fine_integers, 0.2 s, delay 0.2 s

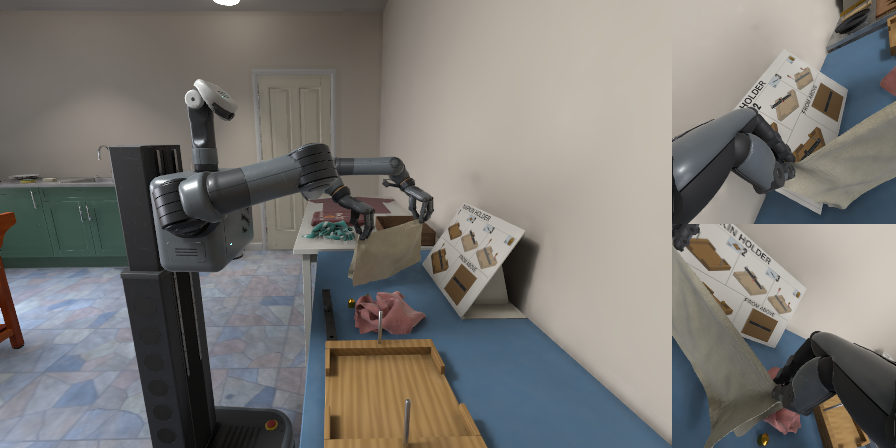R 488 136 206, 11 -10 -99, 91 -39 14, 0, tips 18 35 122, 24 48 124, 6 47 124, -13 47 121. L 712 359 205, 11 -10 -99, -76 63 -15, 0, tips 15 -32 123, 23 -46 123, 6 -46 124, -13 -47 121. Base. Camera 460 -875 502, -6 97 -25, 100 6 0
48841,13553,20631,25038,16384,526,0,1772,3515,12241,2357,4819,12419,560,4661,12431,-1260,4740,12093,71181,35900,20511,-13021,27846,-2216,0,1528,-3222,12265,2339,-4608,12337,560,-4621,12391,-1257,-4721,12130,0,0,0

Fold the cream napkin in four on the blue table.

48474,13894,19043,25161,16448,481,0,2110,6302,10963,2231,2914,11507,560,3831,11887,-1311,4801,12090,70854,36303,18966,-13048,27900,-2035,0,2082,-6056,11042,2228,-2964,11468,560,-3827,11946,-1302,-4711,12132,-2,0,2
